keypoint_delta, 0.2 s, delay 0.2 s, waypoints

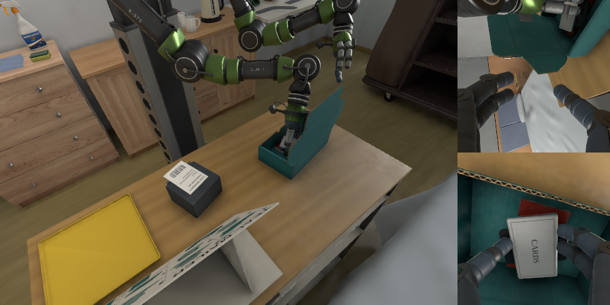R 167 563 577, 0 100 0, 42 0 91, 52, tips 0 -34 145, 12 35 146, -12 35 146. L 336 396 717, -20 38 -90, 15 92 36, 48, tips 0 33 146, 12 -32 147, -12 -32 146. Base. Camera 1430, -6 72 69, 100 8 0

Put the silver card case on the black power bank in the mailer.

R500490500497501495503501503t500496500i500503500m500503500 L489494448467494502498486497t500500499i500500500m500501500 B500500500
